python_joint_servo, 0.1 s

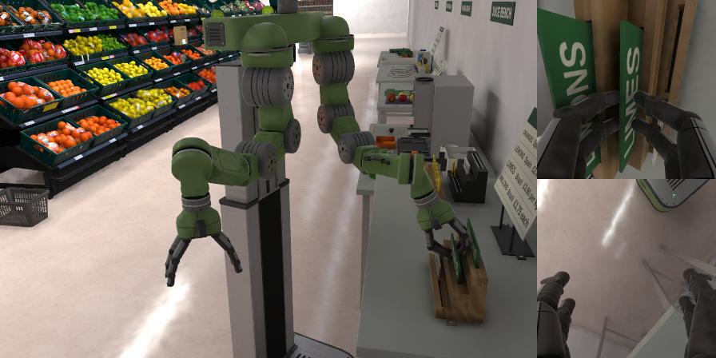R joints 80 -24 94 44 117 151 -13, 148 -590 1066, 0 0 -100, 64 77 0, 126, tips 18 -74 147, 18 74 147, -18 74 147, -18 -74 147. L joints -41 8 49 45 8 -104 91, 566 -86 979, 45 16 -88, -83 -28 -48, 13, tips 18 15 147, 18 -14 146, -18 -14 146, -18 14 147. Torso joints 819. Base. Camera 783 -1265 1601, -52 78 -34, 84 54 -4
right.servo_j([1.403, -0.413, 1.638, 0.764, 2.049, 2.635, -0.234])
right.gripper.move(0.126)
right.move_thumb(0.018, -0.074, 0.147)
right.move_index(0.018, 0.074, 0.147)
right.move_middle(-0.018, 0.074, 0.147)
right.move_ring(-0.018, -0.074, 0.147)
left.servo_j([-0.715, 0.143, 0.847, 0.778, 0.142, -1.821, 1.590])
left.gripper.move(0.013)
left.move_thumb(0.018, 0.015, 0.147)
left.move_index(0.018, -0.014, 0.146)
left.move_middle(-0.018, -0.014, 0.146)
left.move_ring(-0.018, 0.014, 0.147)
torso.move(0.819)
base.move(0.000, 0.000, 0.000)

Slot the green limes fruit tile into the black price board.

left.servo_j([-0.714, 0.140, 0.845, 0.780, 0.140, -1.816, 1.587])
left.move_thumb(0.018, 0.014, 0.146)
left.move_index(0.018, -0.015, 0.147)
left.move_middle(-0.018, -0.015, 0.147)
